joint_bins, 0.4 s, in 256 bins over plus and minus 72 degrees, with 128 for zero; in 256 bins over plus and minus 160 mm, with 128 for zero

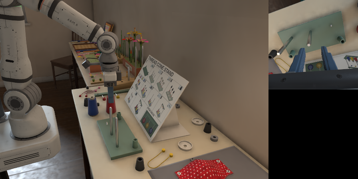R joints 27 -1 123 0 57 169, 387 -165 191, 0 0 -100, 28 96 0, 34. Torso joints 393. Base. Camera 159 -901 576, 38 83 -41, 91 -41 1

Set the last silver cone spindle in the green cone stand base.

102 132 120 128 133 125 79 128 128 128 128
